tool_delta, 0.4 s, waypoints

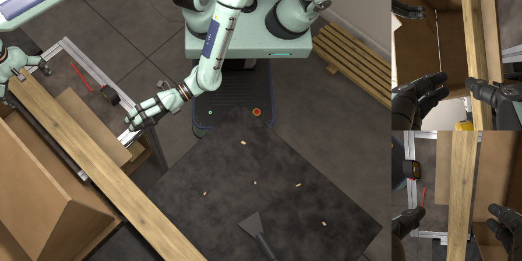R -536 986 502, 0 100 0, -71 0 -71, 116, tips 0 -70 177, 15 68 178, -15 68 178. L -210 1080 406, -84 21 -51, 17 98 13, 30, tips 0 27 177, 15 -25 178, -15 -25 178. Camera 2164, -1 94 34, 100 1 0

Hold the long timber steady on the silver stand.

R500500605500500500501t500499501i500500500m500500500 L498603522500500500501t500500500i500500500m500500500
